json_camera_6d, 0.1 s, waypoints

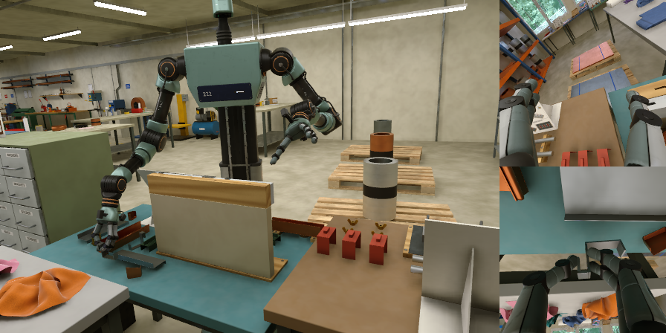R -541 297 1230, -10 97 -21, 91 0 -41, 13, tips 0 -15 145, 12 15 147, -12 15 147. L 126 -51 994, -26 60 -76, -69 44 58, 126, tips 0 75 145, 12 -74 147, -12 -74 147. Base. Camera 614, -6 -97 -23
{"right": {"position": [-0.541, 0.297, 1.230], "rotation": [0.398, 0.227, 0.889, 0.912, 0.004, -0.410], "gripper": 0.013, "thumb": [0.000, -0.015, 0.145], "index": [0.012, 0.015, 0.147], "middle": [-0.012, 0.015, 0.147]}, "left": {"position": [0.126, -0.051, 0.994], "rotation": [-0.679, -0.670, -0.300, -0.688, 0.439, 0.578], "gripper": 0.126, "thumb": [0.000, 0.075, 0.145], "index": [0.012, -0.074, 0.147], "middle": [-0.012, -0.074, 0.147]}, "base": [0.000, 0.000, 0.000]}

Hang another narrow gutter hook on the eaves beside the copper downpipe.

{"right": {"position": [-0.540, 0.294, 1.236], "rotation": [0.467, 0.255, 0.847, 0.874, 0.014, -0.486], "gripper": 0.000, "thumb": [0.000, -0.008, 0.143], "index": [0.012, 0.009, 0.145], "middle": [-0.012, 0.010, 0.145]}, "left": {"position": [0.126, -0.052, 0.994], "rotation": [-0.681, -0.669, -0.298, -0.686, 0.442, 0.578], "gripper": 0.126, "thumb": [0.000, 0.075, 0.145], "index": [0.012, -0.074, 0.147], "middle": [-0.012, -0.074, 0.147]}, "base": [0.000, 0.000, 0.000]}
